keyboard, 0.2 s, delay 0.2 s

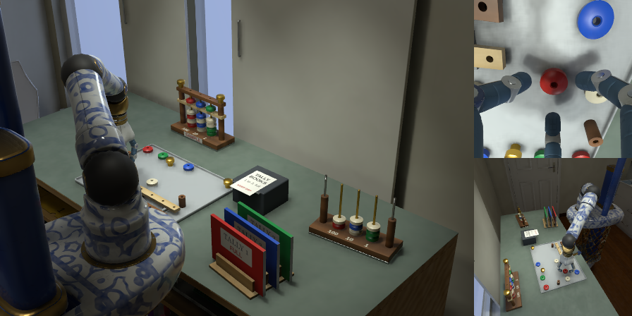R -361 983 1734, 0 100 0, -40 -1 92, 51, tips 0 -33 146, 29 17 146, -29 17 146. Base. Camera 1029, -1 49 87, 100 1 0

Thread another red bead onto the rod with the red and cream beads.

> f5 x12 thumb 0 1 0 index -2 -1 0 middle 2 -1 0
